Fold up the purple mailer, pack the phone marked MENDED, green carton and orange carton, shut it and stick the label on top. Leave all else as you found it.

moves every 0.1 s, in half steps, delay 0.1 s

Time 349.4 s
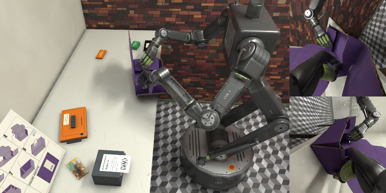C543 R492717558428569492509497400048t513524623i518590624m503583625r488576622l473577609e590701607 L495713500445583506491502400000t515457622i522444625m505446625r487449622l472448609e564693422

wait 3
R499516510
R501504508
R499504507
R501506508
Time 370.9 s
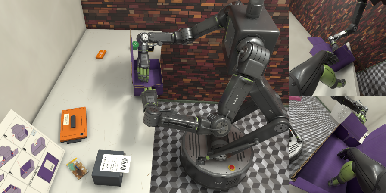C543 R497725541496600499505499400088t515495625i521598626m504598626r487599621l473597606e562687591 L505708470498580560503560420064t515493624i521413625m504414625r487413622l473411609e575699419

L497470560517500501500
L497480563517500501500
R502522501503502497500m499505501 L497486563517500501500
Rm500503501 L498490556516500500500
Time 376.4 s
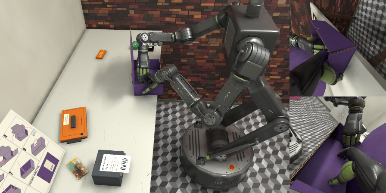C543 R497725541497600500504500400086t515497625i521596626m504601625r487599621l473598606e562686590 L494720501430569481504477403031t516472623i521424625m504428625r487430622l473428609e574707438

Lt501495499i500511499m500503500r500502500l500502500
Lt501494499i500512498m500503500r500502500l500502500
Lt501492498i500514497m500504499r500503500l500503500
Lt501491498i500515497m500504499
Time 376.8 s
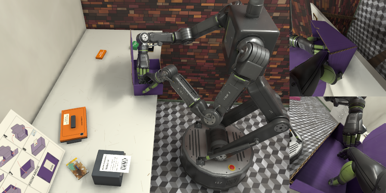C543 R497725541497600500504500400086t515497625i521596626m504601625r487599621l473598606e562686590 L494720501430569481504477403024t516468623i520426626m504431625r488433622l473431609e574707438

Rt500501501i500501500m500499501 Lt501490497i500515497m500505499
L498502499t501490497i500516497
Rt500499500 Lt501489497
Rt500501500 Lt501488496i500516496
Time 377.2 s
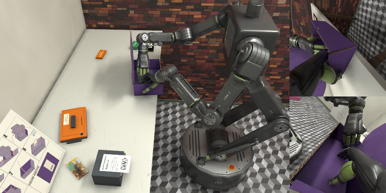C543 R497725541497600500504500400086t515497625i521596626m504600625r487599621l473598606e562686590 L494720501430569482504478403022t516467623i520427626m504432625r488435622l473433609e574707438

Rt500504500i500499500m500498500 Lt501486495i500517496m500506498r500501500l499502500
Lt501484495i500518496
L498500499502498501500
Rt500503501i501500500 L498496499514500502500t502483494i500518495m500506498r500501500l500501500
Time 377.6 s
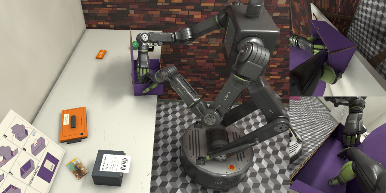C543 R497725541497600500504500400086t515497625i520596626m504600625r487599621l473598606e562687590 L494720500430569482504478402017t516465622i520431625m504435624r488436622l472435609e574707438

Rt500501501m501499501 L500492500527500502500t502482493i500518495m500506498r500502500l500501500
Ri500501500 L500490497529498503500t502483494i500515496m500505499l500502500
Rt500501500i500501500 L498488499524498502500t501486496i500512497m500503500r500502500
Rt500503500i500501500 L500490500514500502500t501484494i499512496m500504499
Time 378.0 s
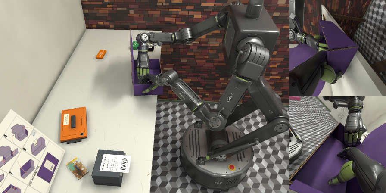C543 R497725541497600500504500400086t515497625i521596626m504600625r487599621l473598606e562686590 L494719500430571493505495400013t516464622i521435625m504437624r488438622l472436609e578708435

Rt500506500i500498500m500498500 L500492503t501481493i499513496m500505498
Ri500499500 Lt501478491i499514496m500506498
Rt500504501
Rt500503501i500499500m500499501 Lt501476490i499516495m501508498r500503500l500502500
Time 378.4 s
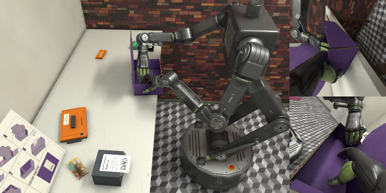C543 R497725541497600500504500400086t515497625i521596626m504600625r487599621l473598606e562687590 L494718500430571497504500400012t517464623i521436625m504438624r488438622l472437609e580709433

Rt500502501i500501500 Ll500503500
Rt500501500 L500496503t501476490i499515495r500503500
L502500504t501475489m500507497r500505498l500503500
L500506506m500507498
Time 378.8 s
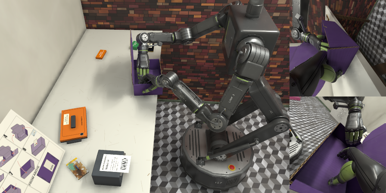C543 R497725541497600500504500400086t515497625i521596626m504600625r487599621l473598606e562687590 L494719500429571496505499400005t517461623i520442624m505441624r487441622l472440609e580709433

Rt500502500 L500510506i500511496r501505498
Rt500501500 L500516506
L500520506t501476489
L500524506i500509497r500504499
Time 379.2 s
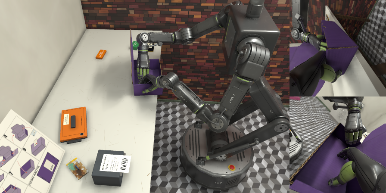C543 R497725541497600499504500400086t515497624i520596626m503600625r487599621l473598606e562687590 L494719500428570497505500400004t516461623i521443624m505442624r488441621l472441609e580709433

Rt501500500m501500500 L500526506l501502499
R503526505 L500526506t504476489i499511496
Rt501500500i501502499
hold
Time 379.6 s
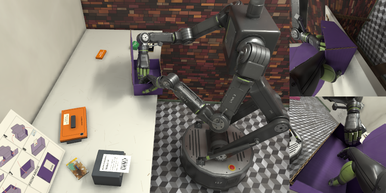C543 R497725541496600499504500400087t514496624i520596626m504600625r487599621l473598606e562687590 L494720500428569497505500400004t514461622i520443624m504442624r487441622l472441609e581709433

hold
Rt501500500i501502500
R500524506m500499501 L493522505
R489516507501502498500 L483514501498504496500
R475508505501504498500 L466508500498506496500
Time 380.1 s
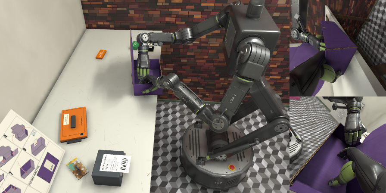C543 R497725541497600500504500400087t514496624i521597625m504600625r487599621l473598606e562687590 L494720500428569497505500400004t514462622i520443624m505442624r487442622l472441609e581709433

R458506504501508498500 L443508499500508497500
R448508500501510498500 L432510497500510497500
R444508498501512498500 L430510496498510499500
R447508497503512500500 L433510496498510499500
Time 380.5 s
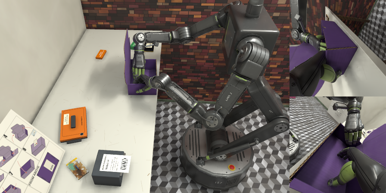C543 R489725541498600499498499400088t517496624i521598625m504599625r487599621l473598606e557682586 L484719500429570501498500400004t514461622i520443624m505442624r487442622l473441609e572705433

R459508499503508500500 L444510498500508497500
R470508501503506500500 L460510498500506497500
L480510499
R497508503
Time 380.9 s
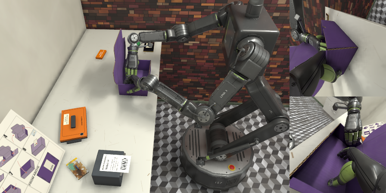C543 R480725541498600500492499400088t516495624i521598625m505599625r487599621l473598606e551674579 L472719500429570506492500400004t514461622i520443624m505442624r487442622l473441609e563699435

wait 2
L501508498t502483493i500508497m500504498r501503499l500501500
L503506497t501495498i500502499m500501499r500501500l500501500
Lt500501500i500499500m500499500r500499500l500499500
Lt500503500i500497500m500497500r500497500l500497500
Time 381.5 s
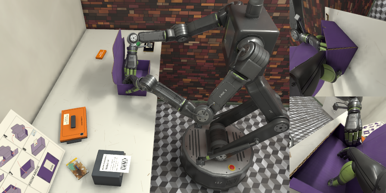C543 R479725541498600500492499400088t516496624i521598625m505599625r487599621l473598606e551674579 L472719500429570506491500400006t514462622i520441624m504441624r487441622l472441609e562699435

Lt500506500i500495500m500495500r500493500l500493500
Lt501513501i500488500m500490500r500487500l499488500
L503500500500500500500i501487501m500491501r500491500l500491500
Li501493501m500494501l500493500
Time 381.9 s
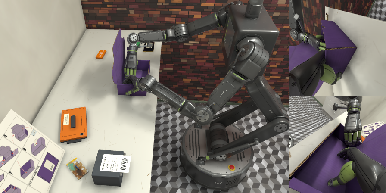C543 R479725541498600500492499400088t516496624i521598625m505599625r487599621l473598606e551674579 L472720500430571506492500400022t514471623i520433624m504434624r487431622l472432609e562699435

R502504504 L502494501t500506501i501496501m500495501r500497500l500494500
R502492504501500498500 L502474501l500495500e496498505
R502476504 L503450500501498498500t500509501i500493500m500492500r500492500l500492500
R503452503501498498500t500499500i500501500 L505430494504492485500t500509500i500492500m500492500r500492500l501493500
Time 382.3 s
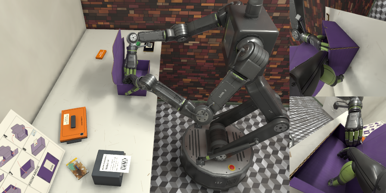C543 R479723541498600500492500400088t515496624i521598625m504599625r487599621l473598606e551673580 L472715500430571506492500400038t515479624i521426625m504426626r487426622l472424609e562698435

R504438501 L507426488508484475500l500494500
R503440500 L509442486509480471500
R503466500 L506472492505488481500l500498500
Ll500499500
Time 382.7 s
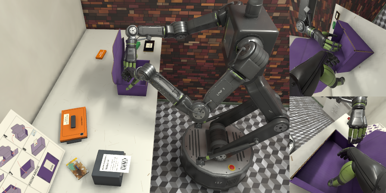C543 R479712541499600500493500400089t515495624i521599625m504599625r487599621l473598606e550670581 L473704497443582503504506400052t514486624i521420625m504420625r487420622l473418609e556694435

hold
L502498501500500500500
hold
R504496501 L503496500
R506482500499500502500 L504488498502496494500
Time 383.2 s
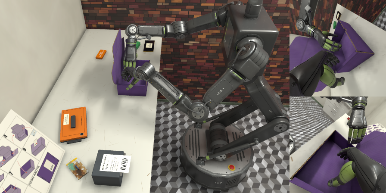C543 R479712541499600500493500400089t515495624i521599625m504599625r487599621l473598606e550670581 L473704497444582503504506400052t515487624i521420625m504420625r487420622l473417609e556694436

R506466500497502503500 L505480494504490485500
R506450500 L506470490508484475500
R504442501 L509464484510480466500
R503448500 L507468485509482468500
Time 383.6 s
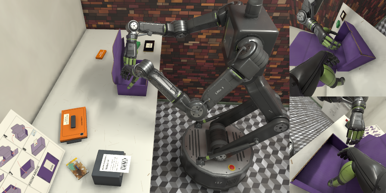C543 R479704541498600499492499400089t515495624i521599625m504599625r487599621l473598606e550670583 L475700495455589502514509401052t515487624i521420625m504420625r487420622l473417609e554692436

R503464500 L506476490506486477500
R502478501 L505486494505492488500
hold
hold
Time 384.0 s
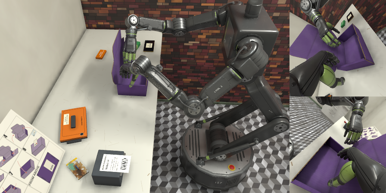C543 R479697541498600499492499400089t515495624i521599625m504599625r487599621l473598606e549666583 L476696493469595503524511404052t515487624i521420625m504420625r487420622l473417609e550688437

L502498501500500500500
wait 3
L504496501
hold
hold
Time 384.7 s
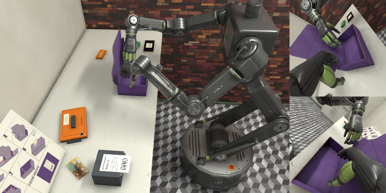C543 R479697541498600499492499400089t515495624i521599625m504599625r487599621l473598606e549666583 L476696493469595503524511404052t515487624i521420625m504420625r487420622l473417609e550688437

hold
R509500523500512500500t500496500i500503500m500504500r500504500l499505498
R517500548500524500500
R524502577500536500500i500503500
R530504595498546499500
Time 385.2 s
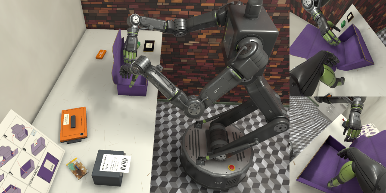C543 R481698547498600500480500402096t515491624i521602625m504602626r487603621l472601604e554673592 L476696493469595503524511404052t515487624i521420625m504420625r487420622l473417609e551688437

R530504604498552499500
R530504604498552499500
R530504601498550499500 L501498498
R530506601498550499500
